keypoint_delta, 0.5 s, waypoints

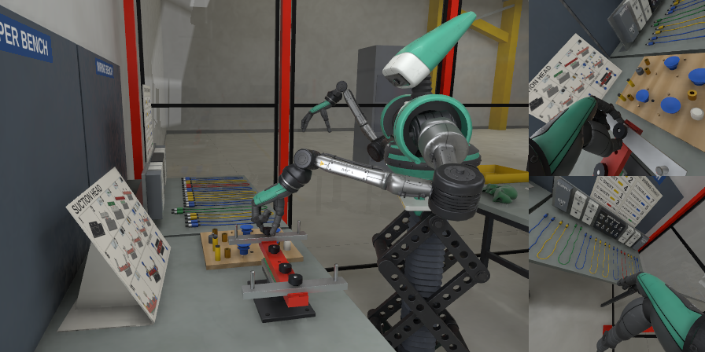R 240 159 1815, 0 100 0, -98 0 18, 96, tips 15 -12 123, 21 106 124, 4 106 125, -13 107 122, -28 104 102. L 11 349 994, -1 100 0, 95 1 -30, 8, tips 6 -31 124, 24 -64 126, 7 -45 74, -10 -41 66, -21 -40 60. Base. Camera 463, 0 20 98, 100 -1 0

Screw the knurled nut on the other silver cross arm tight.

R500500500t500500500 L500501500495499501504500498t490499500i509502500m500500500r500500500l500500500 B500500500
